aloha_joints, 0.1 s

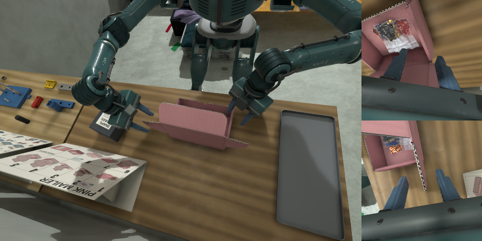R joints 88 24 -68 50 -82 99 -60, 599 -158 191, -9 39 -92, 100 -1 -10, 50. L joints 89 42 -81 101 88 -81 25, 503 128 160, 20 -22 -96, 57 82 -7, 50. Torso joints 323. Base. Camera 781 97 702, -37 -25 -90, -27 95 -16
[1.552, 0.726, -1.418, 1.767, 1.527, -1.418, 0.443, 0.46, 1.530, 0.417, -1.193, 0.868, -1.434, 1.724, -1.047, 0.45, 0.323, 0.000, 0.000, 0.000]

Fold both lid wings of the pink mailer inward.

[1.521, 0.829, -1.338, 1.627, 1.696, -1.447, -0.165, 0.46, 1.530, 0.415, -1.193, 0.863, -1.434, 1.724, -1.050, 0.45, 0.323, 0.000, 0.000, 0.000]
